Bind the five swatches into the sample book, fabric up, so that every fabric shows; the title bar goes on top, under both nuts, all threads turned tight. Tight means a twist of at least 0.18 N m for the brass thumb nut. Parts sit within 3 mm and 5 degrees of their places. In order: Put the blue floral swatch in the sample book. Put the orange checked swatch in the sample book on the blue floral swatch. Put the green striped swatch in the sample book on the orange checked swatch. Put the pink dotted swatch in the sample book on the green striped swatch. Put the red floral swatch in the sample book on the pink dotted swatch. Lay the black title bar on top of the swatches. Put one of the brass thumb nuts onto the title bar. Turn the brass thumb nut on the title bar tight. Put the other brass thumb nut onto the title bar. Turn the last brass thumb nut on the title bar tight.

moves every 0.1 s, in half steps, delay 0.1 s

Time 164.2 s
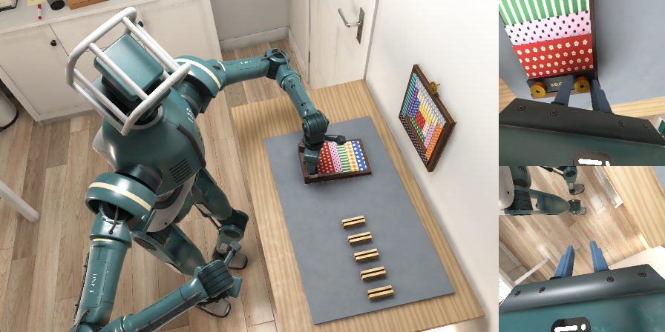C555 R457761333485596525595521477030e397721290 L527796446500600500483500401033e500743515

L500500500500386500500
L500500500502388500500e498508498
L500500500502386500500
L500500500502394500484
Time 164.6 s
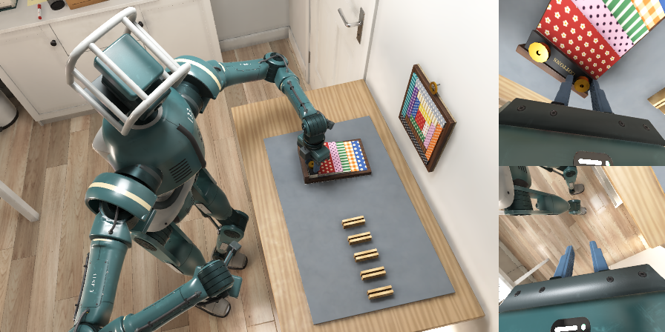C555 R457761333485596525595521477030e397721290 L527796446500600500565500424033e499746515

L500500500500434500500
hold
hold
L500500500500508500500
